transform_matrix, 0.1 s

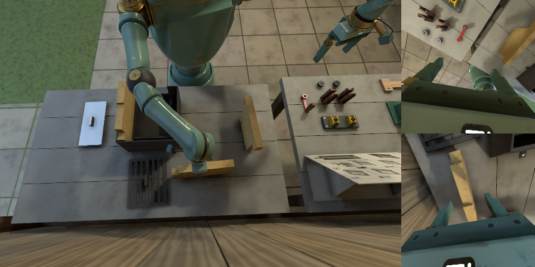R 684 -206 922, -1 -1 -100, -96 27 0, 75. L 531 351 1100, 0 0 -100, 0 -100 0, 110. Base. Camera 831 -254 1645, -32 13 -94, 36 93 0
right matrix: -0.274 -0.962 -0.009 0.684 -0.962 0.274 -0.013 -0.206 0.015 0.005 -1.000 0.922; gripper: 0.075
left matrix: 1.000 0.001 -0.001 0.531 0.001 -1.000 -0.001 0.351 -0.001 0.001 -1.000 1.100; gripper: 0.110
base: 0.000 0.000 0.000

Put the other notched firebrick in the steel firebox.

right matrix: -0.274 -0.962 -0.008 0.684 -0.962 0.274 -0.012 -0.206 0.014 0.004 -1.000 0.922
left matrix: 1.000 0.001 0.000 0.531 0.001 -1.000 0.000 0.350 0.000 0.000 -1.000 1.100
base: 0.008 0.004 0.008
